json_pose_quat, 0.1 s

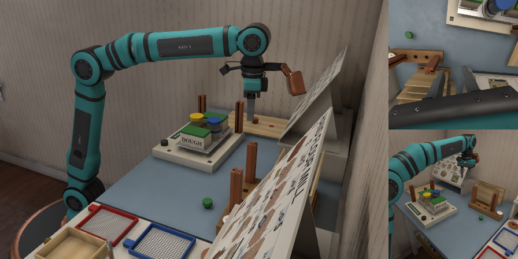R 742 -145 233, 0 1 -100, 4 100 1, 38. Base. Camera 674 -1053 616, -10 89 -44, 99 11 -2
{"arm": {"position": [0.742, -0.145, 0.233], "rotation": [0.001, 0.021, 1.000, 0.005], "gripper": 0.038}, "base": [0.000, 0.000, 0.000]}

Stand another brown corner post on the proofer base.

{"arm": {"position": [0.748, -0.215, 0.226], "rotation": [-0.001, 0.143, 0.990, 0.001]}}
